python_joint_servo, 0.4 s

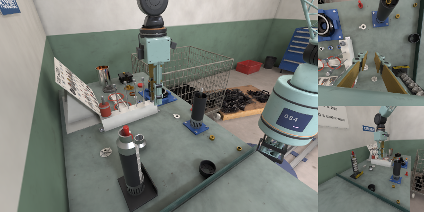R joints 38 41 88 0 53 -5, 698 -523 189, -2 1 -100, 55 84 0, 31. Torso joints 144. Base. Camera 1116 -163 508, -64 -53 -55, -63 78 -1
arm.servo_j([0.664, 0.713, 1.528, -0.001, 0.923, -0.084])
arm.gripper.move(0.031)
torso.move(0.144)
base.move(0.000, 0.000, 0.000)

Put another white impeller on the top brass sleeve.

arm.servo_j([0.670, 0.863, 1.333, -0.003, 0.939, -0.098])
